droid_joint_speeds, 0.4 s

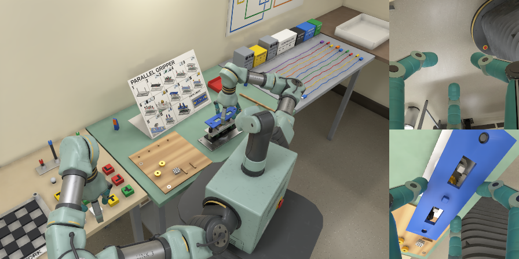R joints 54 84 -39 123 -133 132 5, 333 -433 129, 1 0 -100, -97 26 -1, 66, tips 0 -46 146, 32 21 146, -32 22 146. L joints 140 61 -108 116 -105 131 -83, 353 321 298, 0 0 -100, 0 -100 0, 50, tips 0 33 147, 29 -16 147, -29 -17 146. Torso joints 282. Base. Camera -174 647 1130, 39 -63 -67, -84 -55 3

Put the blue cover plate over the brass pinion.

[-0.09, 0.01, -0.01, 0.02, 0.04, -0.14, 0.08, 0.64, 0.000, 0.000, 0.000, -0.001, 0.003, 0.001, 0.000, 0.000, 0.000, 0.00, 0.00, 0.00, 0.00, 0.00, 0.00, 0.00, 0.64, 0.000, 0.000, 0.000, 0.000, 0.000, 0.000, 0.000, 0.000, 0.000, 0.000, 0.000, 0.000, 0.000]
